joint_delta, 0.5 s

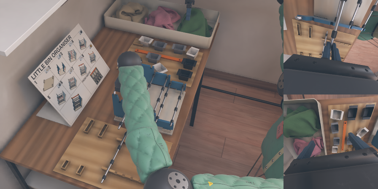R joints 17 103 -1 105 106 -102 14, 560 -690 259, 0 0 -100, 0 100 0, 110. L joints 114 22 -101 97 -68 86 -28, 739 -52 208, -1 1 -100, -99 16 1, 7. Torso joints 486. Camera 554 723 1105, 12 -67 -73, -98 -18 0

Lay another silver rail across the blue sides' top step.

R500501501501501500501500 L493382514425514490552493
